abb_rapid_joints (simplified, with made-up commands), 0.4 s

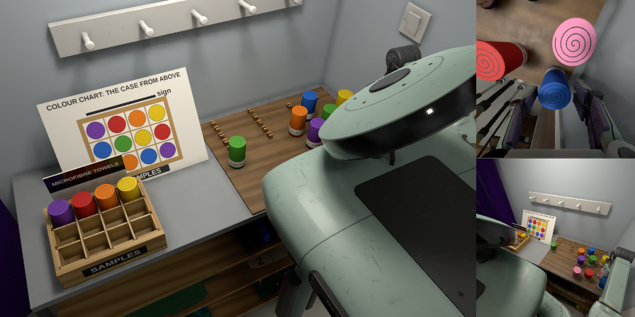R joints 110 106 -79 97 -75 104 -30, 462 -438 892, -10 -3 -99, 33 -94 0, 64. Torso joints 545. Base. Camera -128 406 1709, 60 -32 -73, -45 -89 2
MoveAbsJ [109.7,106.3,-78.7,96.8,-75.2,103.9,-29.8], v10, fine, tool0;
g_MoveTo 63.7;
Set_torso [545.1];
Set_base [0.0,0.0,0.0];

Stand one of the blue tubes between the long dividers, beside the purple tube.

MoveAbsJ [109.8,105.9,-79.1,97.2,-75.7,103.5,-29.6], v20, fine, tool0;
g_MoveTo 43.7;
